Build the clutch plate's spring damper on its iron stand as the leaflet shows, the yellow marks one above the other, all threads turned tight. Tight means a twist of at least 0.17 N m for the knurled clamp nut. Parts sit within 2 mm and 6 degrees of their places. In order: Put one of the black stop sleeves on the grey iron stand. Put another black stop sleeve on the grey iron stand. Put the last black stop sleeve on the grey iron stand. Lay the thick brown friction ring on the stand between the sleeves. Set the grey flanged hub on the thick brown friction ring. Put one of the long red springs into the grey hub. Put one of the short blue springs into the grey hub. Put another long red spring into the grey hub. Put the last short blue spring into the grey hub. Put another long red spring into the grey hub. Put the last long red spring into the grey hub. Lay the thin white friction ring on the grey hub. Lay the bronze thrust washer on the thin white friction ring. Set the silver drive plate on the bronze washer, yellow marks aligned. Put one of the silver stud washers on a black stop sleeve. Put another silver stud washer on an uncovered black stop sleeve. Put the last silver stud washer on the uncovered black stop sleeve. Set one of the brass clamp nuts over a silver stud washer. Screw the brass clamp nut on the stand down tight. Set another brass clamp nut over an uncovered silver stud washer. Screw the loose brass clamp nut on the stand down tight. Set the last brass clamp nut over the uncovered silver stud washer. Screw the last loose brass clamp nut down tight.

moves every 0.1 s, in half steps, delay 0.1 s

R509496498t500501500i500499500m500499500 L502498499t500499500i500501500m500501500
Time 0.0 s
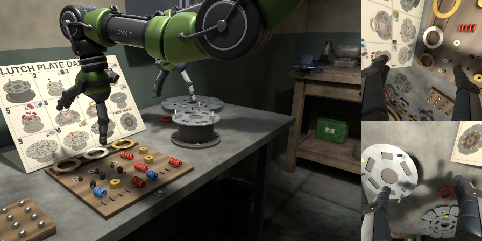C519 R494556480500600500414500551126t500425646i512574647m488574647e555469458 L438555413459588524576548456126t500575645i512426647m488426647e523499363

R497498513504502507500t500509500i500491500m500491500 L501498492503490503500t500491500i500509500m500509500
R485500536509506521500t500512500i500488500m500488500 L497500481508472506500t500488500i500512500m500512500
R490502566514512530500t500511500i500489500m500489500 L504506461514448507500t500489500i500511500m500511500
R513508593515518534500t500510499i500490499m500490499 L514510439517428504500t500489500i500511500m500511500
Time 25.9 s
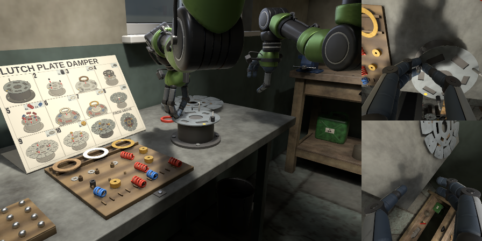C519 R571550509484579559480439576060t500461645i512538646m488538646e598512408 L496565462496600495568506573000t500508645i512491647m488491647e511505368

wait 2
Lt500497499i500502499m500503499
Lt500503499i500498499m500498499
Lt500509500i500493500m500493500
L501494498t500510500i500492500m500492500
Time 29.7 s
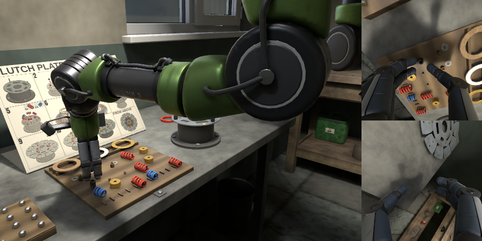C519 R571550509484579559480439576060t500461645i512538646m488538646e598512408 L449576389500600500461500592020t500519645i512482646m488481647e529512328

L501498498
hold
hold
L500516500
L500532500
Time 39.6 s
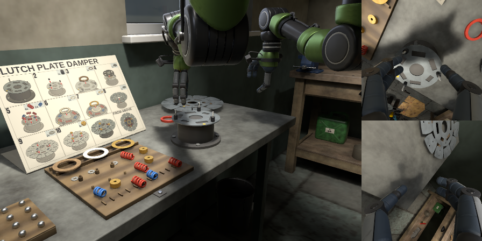C519 R571550509484579559480439576060t500461645i512538646m488538646e598512408 L499555470499600495515505599078t500548646i512453647m488453647e514503372

L389506405502470501500
L388512406503472500500
L390520407503472500500
L390528407502472501500
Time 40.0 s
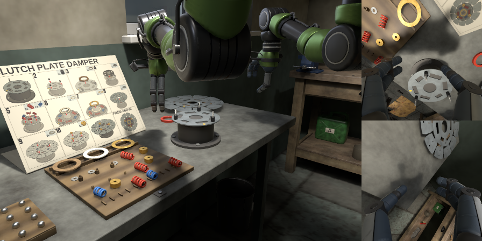C519 R571550509484579559480439576060t500461645i512538646m488538646e598512408 L481556455500600496499504600080t500549646i512452646m488452646e512508360

L392534407502472501500
L392536407502472501500
L392538407502472501500
L392540407502472501500
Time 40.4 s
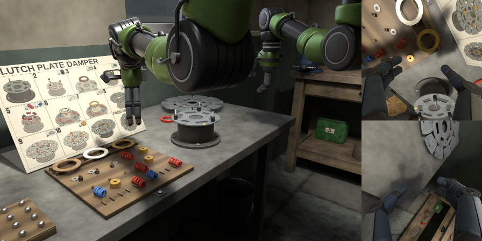C519 R571550509484579559480439576060t500461645i512538646m488538646e598512408 L463561441501600498484502599080t500549646i512452646m488452646e511510351

L394540408502472501500
L393540410502472501500
L393540410502472501500
L393540410500470503500
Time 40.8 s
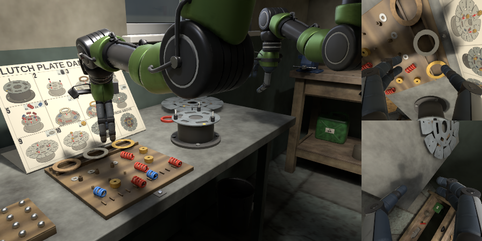C519 R571550509484579559480439576060t500461645i512538646m488538646e598512408 L446568426501600499469501595080t500549646i512452646m488452646e510510347

L397538411500472503500
L411534422500476503500
L430526437500480503500
L454516458
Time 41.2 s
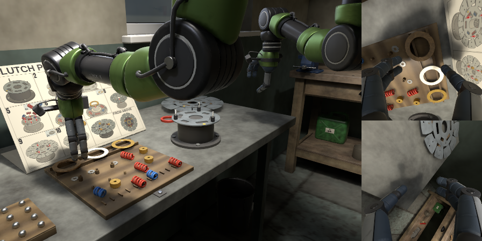C519 R571550509484579559480439576060t500461645i512538646m488538646e598512408 L430574413501600499455501589080t500549646i512452646m488452646e507510345

L475508477
L490502490502498501500
hold
hold
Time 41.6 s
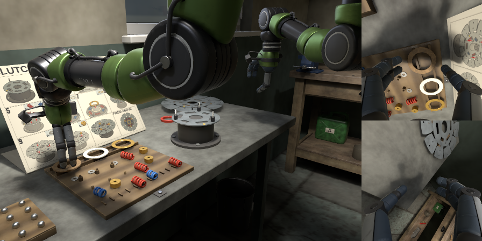C519 R571550509484579559480439576060t500461645i512538646m488538646e598512408 L426576409500600500451500587080t500549646i512452646m488452646e505510345

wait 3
L502498501
hold
hold
L503500500
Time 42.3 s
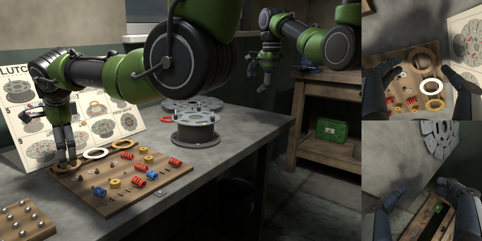C519 R571550509484579559480439576060t500461645i512538646m488538646e598512408 L426576409500600500451500587080t500549646i512452646m488452646e505510345

hold
hold
L500516500
L499532502
L499536502
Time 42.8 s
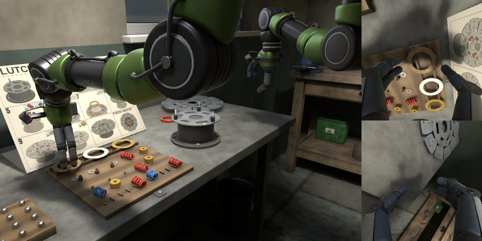C519 R571550509484579559480439576060t500461645i512538646m488538646e598512408 L426576410500600500451500587080t500549646i512452646m488452646e505510345

L500526500
hold
hold
hold
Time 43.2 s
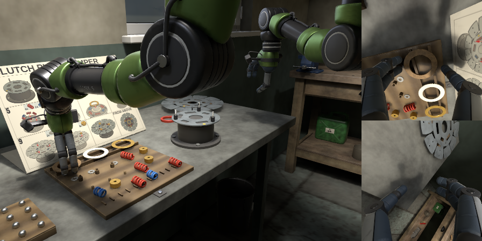C519 R571550509484579559480439576060t500461645i512538646m488538646e598512408 L425581410500600500451500587080t500549646i512452646m488452646e504510346

L501500498
L501500498
hold
Lt500496499i500506500m500505500
hold
Lt500496500i500506500m500505500
Lt500495500i500505500m500505500
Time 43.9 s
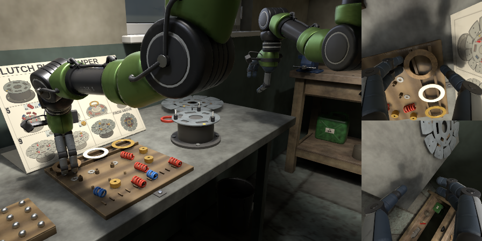C519 R571550509484579559480439576060t500461645i512538646m488538646e598512408 L425581410500600500451500587074t500546645i512456646m488455646e504510346

Lt500495500i500505500m500505500
Lt500495500i500505500m500505500
Lt500499500i500501500m500505500
Lm500501500
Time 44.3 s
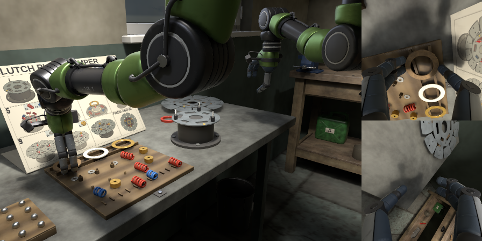C519 R571550509484579559480439576060t500461645i512538646m488538646e598512408 L425581410500600500451500587065t500542645i512461646m488461647e504510346

Lt500495500i500503500m500502500
Lm500502500
L507486501500502500500i500504500m500503500
L517462508500506500500m500504500
L540446524500514500500
L570440543500522500500
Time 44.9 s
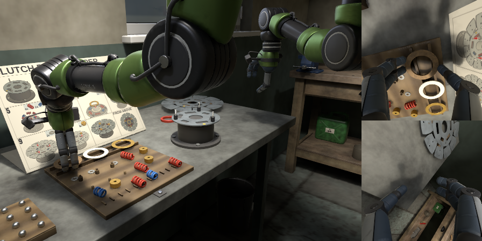C519 R571550509484579559480439576060t500461645i512538646m488538646e598512408 L427578411500600500453500588063t500541645i512461647m488461647e504510345

L595446560500528500500
L611452570500530500500
L617456572500532500500
L617456575500532500500
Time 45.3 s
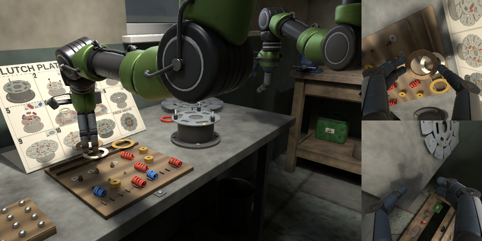C519 R571550509484579559480439576060t500461645i512538646m488538646e598512408 L441570420499600500466500594063t500541646i512461647m488461647e509511344

L618456573498532499500
L618456573500532497500
L618458573501532498500
L617458575501532498500
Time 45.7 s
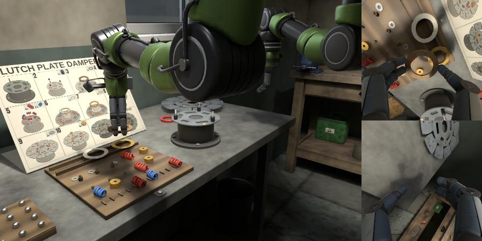C519 R571550509484579559480439576060t500461645i512538646m488538646e598512408 L460563432499600499483501599063t500541646i512461647m488461647e513511345

L617458575501532498500
L617462575501532498500
L620468574501532498500
L621476576501532498500
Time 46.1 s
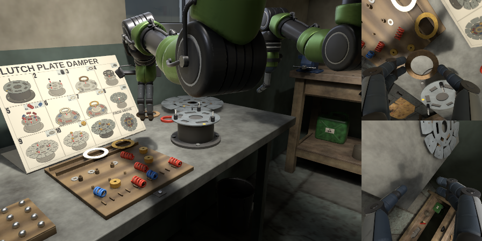C519 R571550509484579559480439576060t500461645i512538646m488538646e598512408 L478557444499600500501500600063t500541646i512461647m488461647e514511348

L621484576501532498500
L621492576501532498500
L620502574500532500500
L617516572500532500500
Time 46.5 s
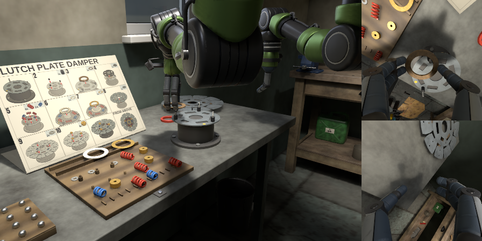C519 R571550509484579559480439576060t500461645i512538646m488538646e598512408 L497555457500600500519500598063t500541646i512461647m488461647e515509355

L595534557501528498500
L561550536501522498500
L530550516501514498500
L510536503
